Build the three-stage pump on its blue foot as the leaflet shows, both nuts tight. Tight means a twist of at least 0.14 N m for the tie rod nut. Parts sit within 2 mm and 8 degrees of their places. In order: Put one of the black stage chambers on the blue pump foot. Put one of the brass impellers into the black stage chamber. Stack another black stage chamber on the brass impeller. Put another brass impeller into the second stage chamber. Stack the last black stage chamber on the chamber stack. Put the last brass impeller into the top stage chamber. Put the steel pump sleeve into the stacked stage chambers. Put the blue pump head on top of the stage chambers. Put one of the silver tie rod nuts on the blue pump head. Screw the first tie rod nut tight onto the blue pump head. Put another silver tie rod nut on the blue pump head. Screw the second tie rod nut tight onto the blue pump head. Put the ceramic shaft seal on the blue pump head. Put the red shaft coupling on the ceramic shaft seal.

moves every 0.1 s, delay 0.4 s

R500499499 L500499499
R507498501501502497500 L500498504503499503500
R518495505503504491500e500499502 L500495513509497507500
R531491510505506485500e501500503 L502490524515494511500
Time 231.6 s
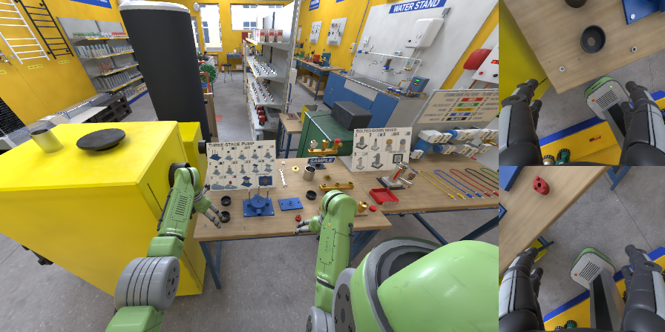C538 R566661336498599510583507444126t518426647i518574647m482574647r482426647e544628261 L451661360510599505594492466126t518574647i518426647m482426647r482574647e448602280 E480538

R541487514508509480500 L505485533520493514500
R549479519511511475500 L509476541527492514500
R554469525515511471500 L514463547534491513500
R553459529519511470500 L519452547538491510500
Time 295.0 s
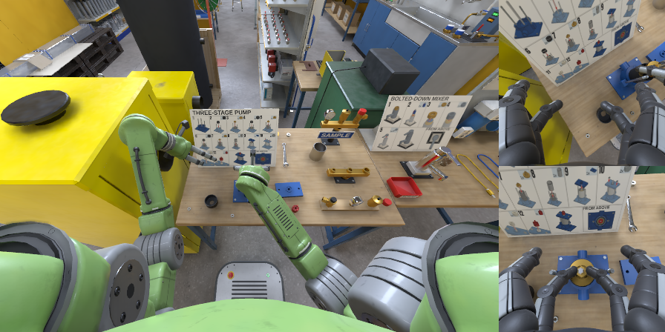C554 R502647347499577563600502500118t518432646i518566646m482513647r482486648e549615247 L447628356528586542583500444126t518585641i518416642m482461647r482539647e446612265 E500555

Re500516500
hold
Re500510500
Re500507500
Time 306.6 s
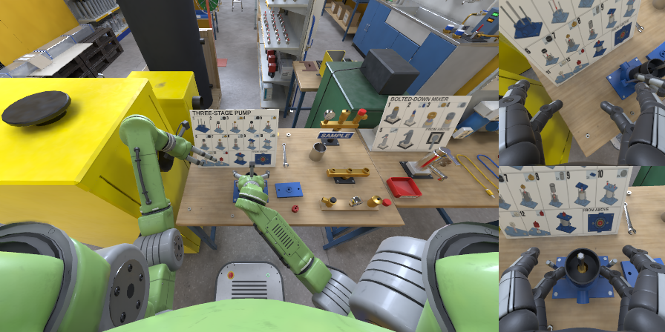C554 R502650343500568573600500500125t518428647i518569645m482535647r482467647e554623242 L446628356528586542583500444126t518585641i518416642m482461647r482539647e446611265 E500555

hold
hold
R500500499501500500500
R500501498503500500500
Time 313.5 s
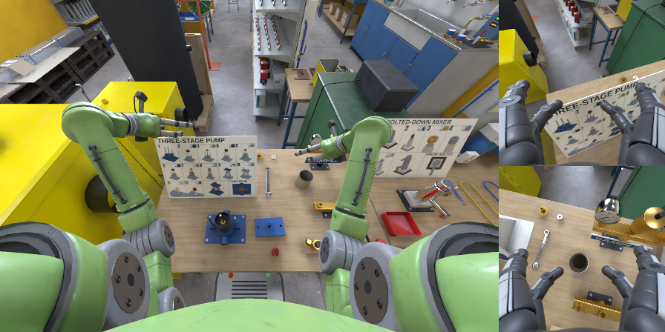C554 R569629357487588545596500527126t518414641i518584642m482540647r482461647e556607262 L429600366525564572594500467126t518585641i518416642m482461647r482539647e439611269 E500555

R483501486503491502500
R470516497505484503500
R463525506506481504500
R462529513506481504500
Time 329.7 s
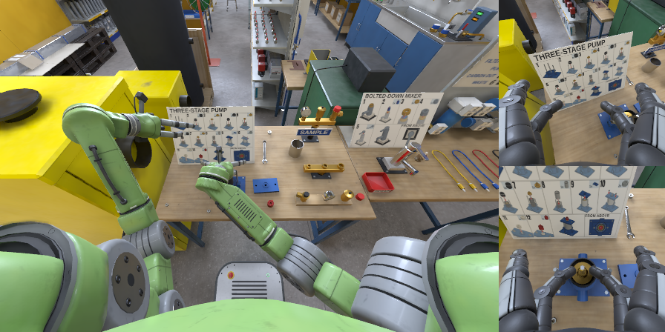C554 R474643351497572569600500505126t518412640i518584642m482519647r482483647e533616259 L429600366525564572594500467126t518585641i518416642m482461647r482539647e440610268 E500555

R539497510497494500500t500513500i500486501
R542505524497500500500t500511500i500488500
R543508531497503499500t500509500i500489500r500499500
R543508531498504499500t500505500i500496500
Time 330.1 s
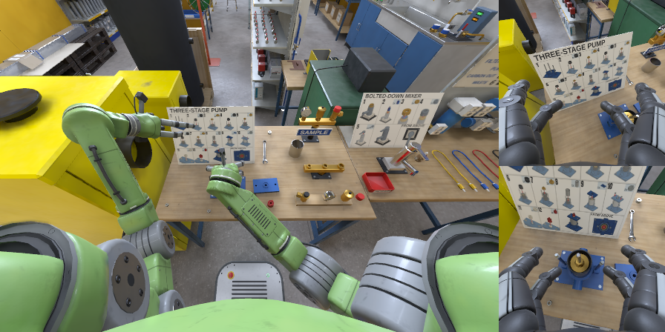C554 R478638345485573567598500522113t518436647i518565646m482545647r482456647e540616254 L429600366526564572594500467126t518585641i518416642m482461647r482539647e440610268 E500555

R543508529498504499500t500503500i500496500
R543507528498504500500t500501500i500499500m500499500e500503513
R544507528498504500500t500503500i500493500m500494500r500506500e500503518 Le499500501
R544508529497504499500t500502500i500499500m500501500r500499500
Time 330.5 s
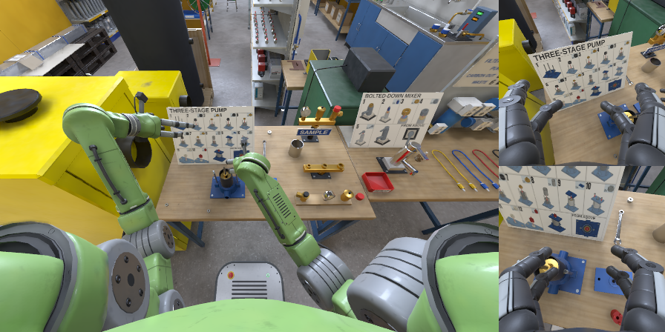C554 R496640355485576563597501522086t518448647i518551647m482548646r482453646e545616253 L429600366525564572594500467126t518585641i518416642m482461647r482539647e439610268 E500555

R543508530498504499500m500501500r500499500
R543508530498504499500m500503500
R543508529498504499500
R543507529498505499500
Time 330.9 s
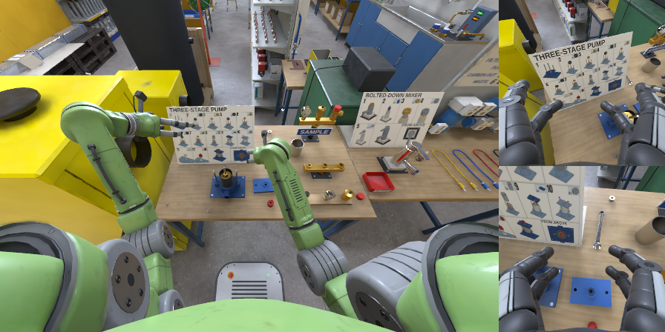C554 R514643369488578561599501517080t518451647i518547647m482545646r482455646e545616259 L429599366525564572594500467126t518585641i518416642m482461647r482539647e439610269 E500555

R543507529498505499500
R543507529498504499500
R543508529498504500500
R542508529498504500500
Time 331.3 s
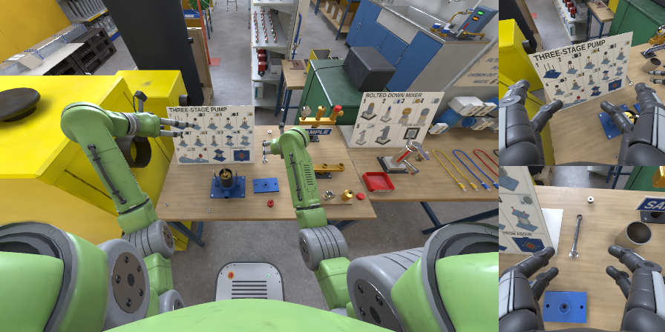C554 R533647382493581558599501512080t518452647i518548647m482548646r482453646e547615269 L429599366525564572594500467126t518585641i518416642m482461647r482539647e439610268 E500555

R540507528498504499500
R536506525498503499500
R525509517499502499500
R514512509 L500499498
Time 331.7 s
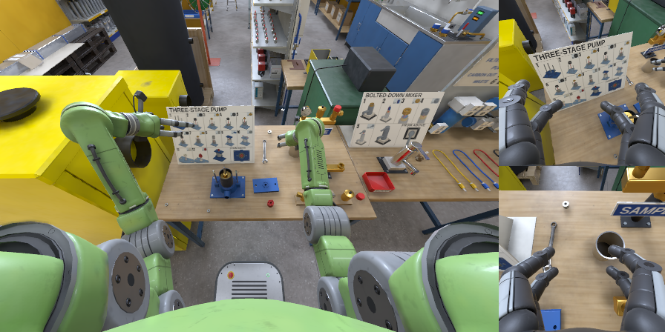C554 R552651395496583555600501506080t518452647i518548647m482548646r482453646e551612282 L429599366525564572594500467126t518585641i518416642m482461647r482539647e439610268 E500555

R505509502500501499500
hold
hold
hold
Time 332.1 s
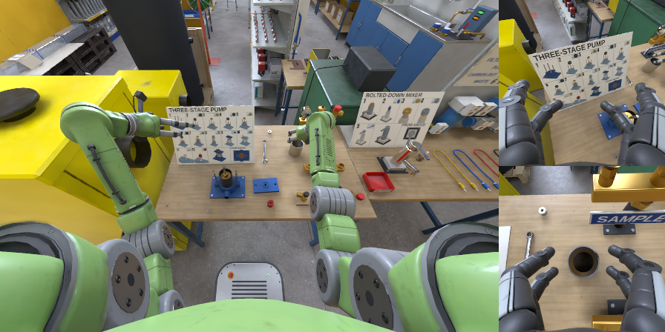C554 R565655404499585553600500502080t518452647i518548647m482548646r482453646e556608294 L429599366525564572594500467126t518585641i518416642m482461647r482539647e439610268 E500555

hold
hold
hold
hold
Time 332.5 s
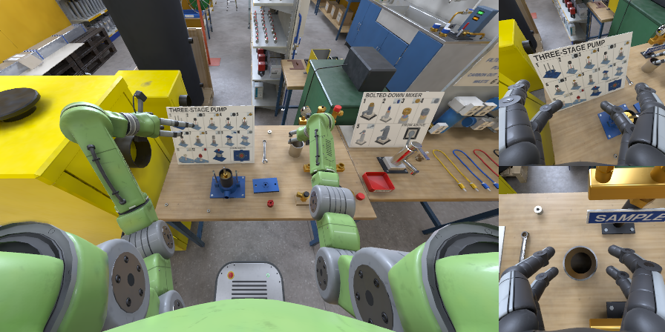C554 R566657405500585553600500501080t518452647i518548647m482548646r482453646e556608295 L429599366525564572594500467126t518585641i518416642m482461647r482539647e439610268 E500555

hold
hold
R499499499
hold
R500499499
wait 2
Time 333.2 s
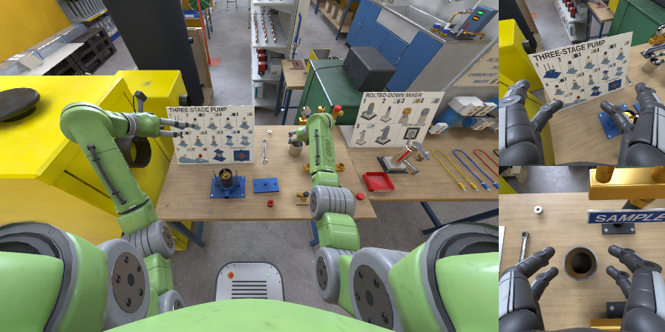C554 R566657405500585553600500501080t518452647i518548647m482548646r482453646e556608295 L429599366525564572594500467126t518585641i518416642m482461647r482539647e439610268 E500555

R499508498501500501500
R498518498
R498522498
R499519498
R500518498
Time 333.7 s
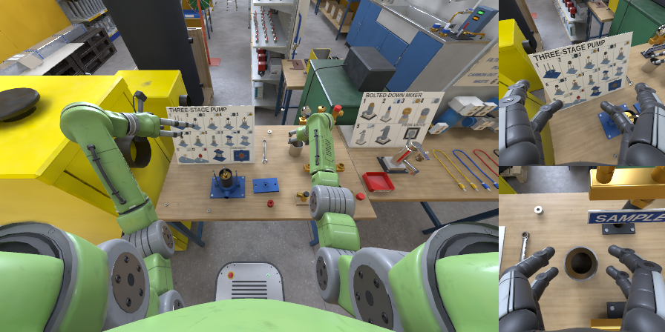C554 R565657405499585553600500501080t518452647i518548647m482548646r482453646e556608295 L429599366525564572594500467126t518585641i518416642m482461647r482539647e439610268 E500555

R500516499
R500509499
hold
hold
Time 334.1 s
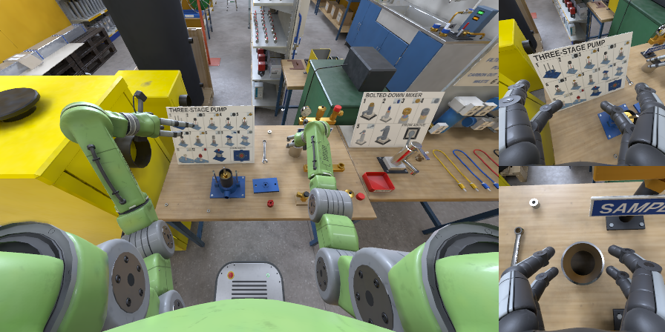C554 R565666405499585553600501501080t518452647i518548647m482548646r482453646e556611295 L429599366525564572594500467126t518585641i518416642m482461647r482539647e439610268 E500555

hold
Rt500503500i500498500m500497500r500503500
Rt500509500i500492500m500491500r500509500
Rt500512500i500488500m500488500r500512500
Rt500510500i500488500m500488500r500512500
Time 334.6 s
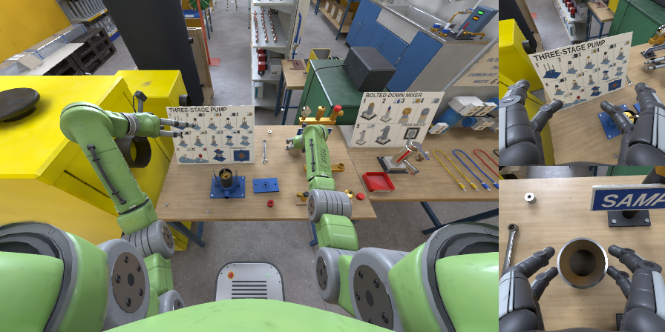C554 R565670405499585553600500501080t518452647i518548647m482548646r482453646e556612295 L429599366525564572594500467126t518585641i518416642m482461647r482539647e439610268 E500555

Rt500502500i500496500m500496500r500504500
Rt500509498i500485497m500484497r500515497
Rt500520495i500472492m500470492r500529492
Rt500527492i500463488m500461487r500538487
R500499499t500525493i500466489m500463488r500537488
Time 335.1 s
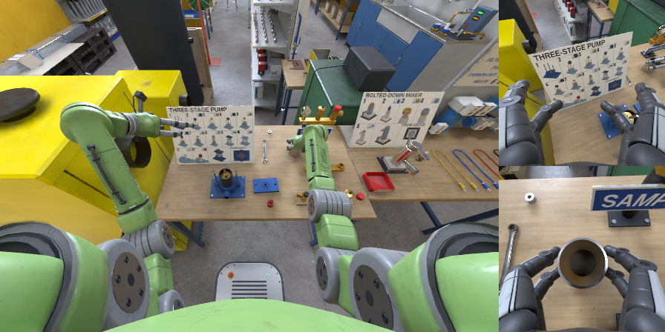C554 R565670405499585553600500501059t518463647i518538647m482538647r482463647e556612295 L429599366525564572594500467126t518585641i518416642m482461647r482539647e439610268 E500555

Rt500522494i500468490m500465489r500535489
Rt499520495i500470492m500468491r500532491
Rt499519495i500472492m500469491r500530491
Rt499518496i500473493m500470492r500529492
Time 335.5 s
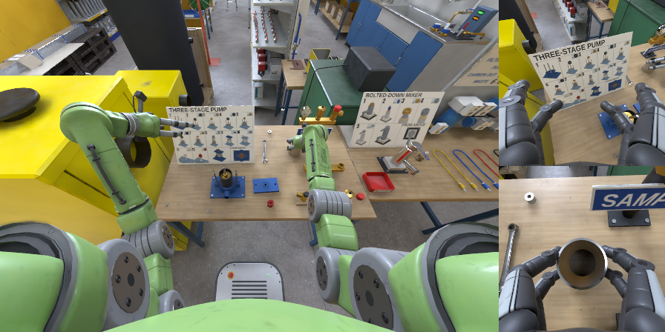C554 R565670405499585553600500501053t519465646i518535646m482536646r482465646e556612295 L429599366525564572594500467126t518585641i518416642m482461647r482539647e439610268 E500555

R500497499t500517496i500474494m500471493r500528493
R500486499
R499474499500498500500i500475494m500472493
R495465496500490500500
R489463490500481500500
R477468483500480500500
R466475478500484500500
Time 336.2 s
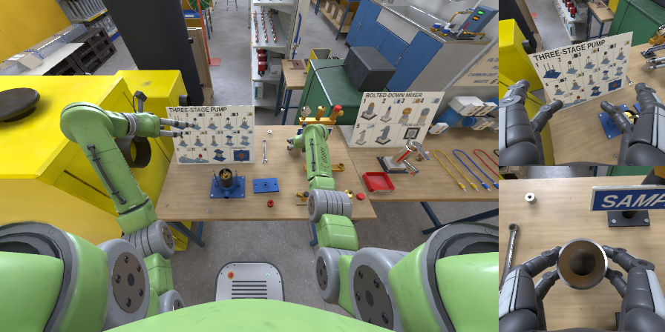C554 R565668405499585553600500501054t519465646i518535646m482536646r482465646e556612294 L429599366525564572594500467126t518585641i518416642m482461647r482539647e439609268 E500555

R460479475499486500500
R459480474499487500500
R459480474499487500500
R459481475499487500500
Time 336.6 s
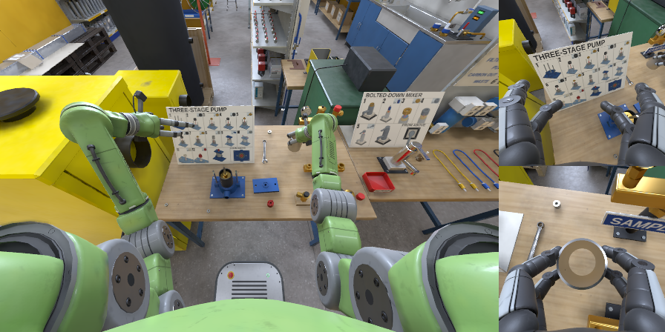C554 R559654401488585552597500523054t519465646i518535646m482536646r482465646e556608292 L429599365525564572594500467126t518585641i518416642m482461647r482539647e439610268 E500555

R459481475499487500500t499516496r500527493
R459481474499487500500
R459480474500487501500
R459480474499487501500
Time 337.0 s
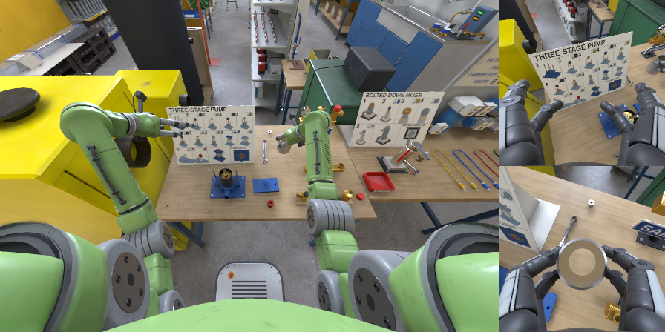C554 R542645390479585548591499541054t519465646i518535646m482536646r482465646e552608284 L429599366525564572594500467126t518585641i518416642m482461647r482539647e439610268 E500555

R459480474499487500500
R459481474499487500500
R459481474499486500500
R459480474499486500500
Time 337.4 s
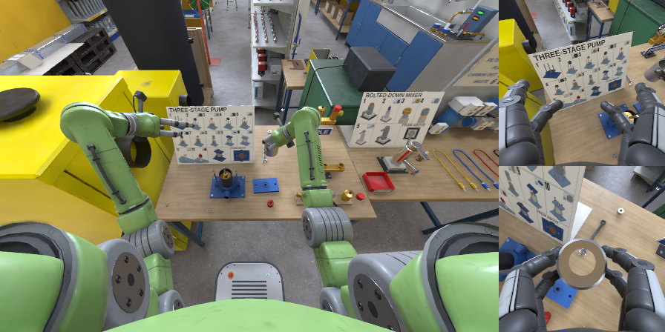C554 R526638381472585544583499555054t519465646i518535646m482536646r482464646e548606278 L429599366525564572594500467126t518585641i518416642m482461647r482539647e439610268 E500555

R459481474499487501500
R459481474499487501500
R460480474500487500500
R460480475500487500500
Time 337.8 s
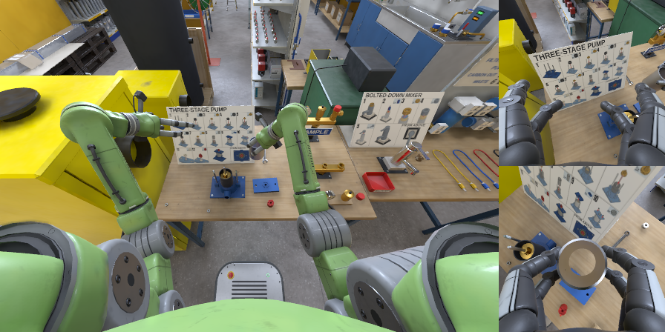C554 R508630370464586538571499570054t519465646i518535646m482536646r482464646e544603275 L429599366525564572594500467126t518585641i518416642m482461647r482539647e439610268 E500555

R462487476499488500500
R467495479499490501500
R479506486499493501500
R491514493
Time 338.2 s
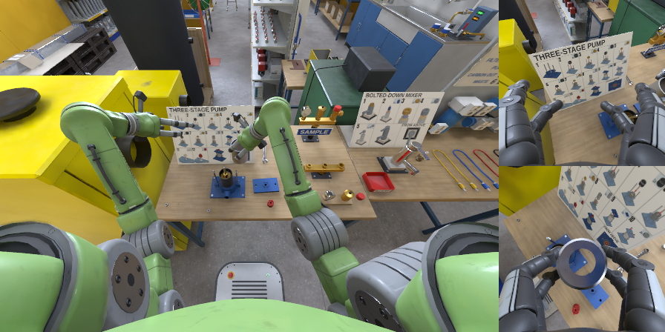C554 R488621358457586529555499584054t519465646i518535646m482536646r482464646e539600274 L429599366525564572594500467126t518585641i518416642m482461647r482539647e439610268 E500555

R499511497
R501503498
hold
hold
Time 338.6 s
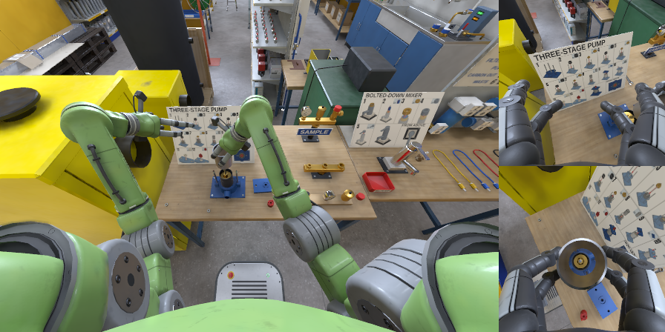C554 R475619349454586522542500591054t519465646i518535646m482536646r482464646e536599274 L429599366525564572594500467126t518585641i518416642m482461647r482539647e440610268 E500555

hold
hold
R502499499
hold
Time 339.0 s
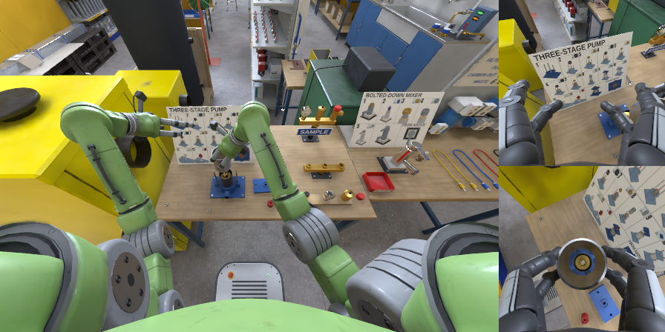C554 R474622349453586521541500591054t519465646i518535646m482536646r482464646e535600273 L429599366525564572594500467126t518585641i518416642m482461647r482539647e439610268 E500555

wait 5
R502507499500499499500
R502516499500499498500
R502521499
R501521499
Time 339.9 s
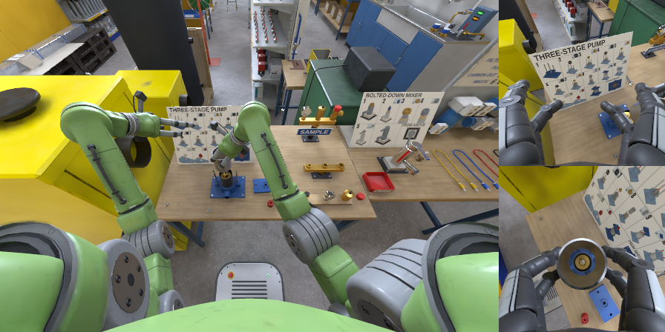C554 R474622349453586521541500591054t519465646i518535646m482536646r482464646e536600273 L429599366525564572594500467126t518585641i518416642m482461647r482539647e439610268 E500555

R501519499
R501516498
R501508499
hold
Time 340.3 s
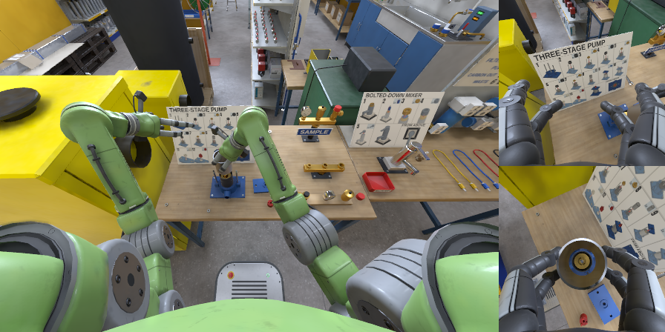C554 R474628349455587520541500591054t519465646i518535646m482536646r482464646e536603273 L429599366525564572594500467126t518585641i518416642m482461647r482539647e439610268 E500555

R501499499i501475494m501472492r501528493
hold
hold
hold
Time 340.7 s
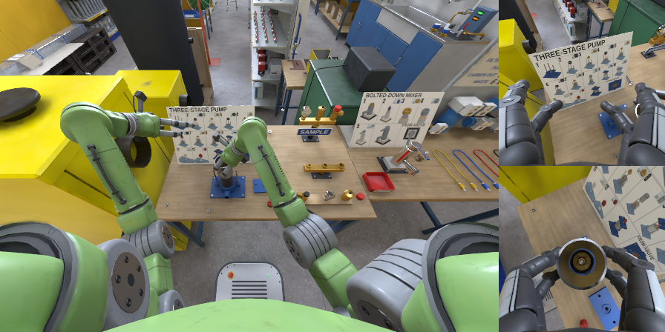C554 R474635349455587520541500591054t519465646i518535646m482536646r482464646e536606272 L429599366525564572594500467126t518585641i518416642m482461647r482539647e439610268 E500555

hold
R501502498
R501505498500501499500
R501506498
R501507499i501475494m501472492r501528493
R501510499i501475494m501472492r501528493
R501513498i501475494m501472492r501528493
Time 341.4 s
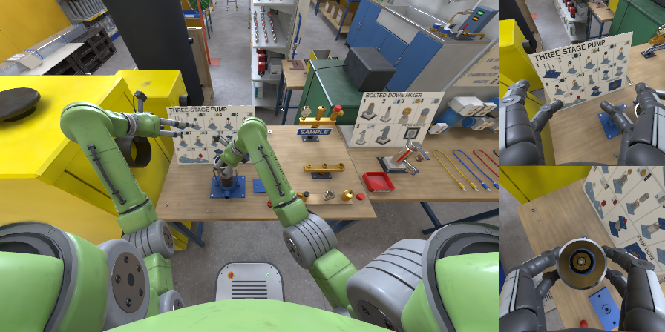C554 R474636349455587520541500591054t519465646i518535646m482536646r482465646e537606271 L429599366525564572594500467126t518585641i518416642m482461647r482539647e439610268 E500555

R501518498i501475494m501472492r501528493
R501522499i501475494m501472492r501528493
R501524499i501475494m501472492r501528493
R501522499i501475494m501472492r501528493
